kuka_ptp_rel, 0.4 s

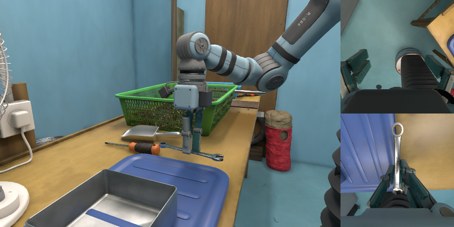R joints 11 34 102 -142 108 59, 356 -352 68, 5 5 -100, -78 -62 -7, 13. L joints 65 0 45 0 -110 0, 552 212 200, 0 0 -100, 0 -100 0, 120. Torso joints 322. Camera 571 84 269, -34 -91 -24, -93 36 -1

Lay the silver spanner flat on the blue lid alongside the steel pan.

R: PTP_REL {A1 10.81, A2 -12.61, A3 -11.07, A4 -13.78, A5 2.03, A6 -10.96}
R: GRIP(0.3)
L: PTP_REL {A1 -0.15, A2 -0.09, A3 0.43, A4 -0.08, A5 -0.25, A6 0.04}
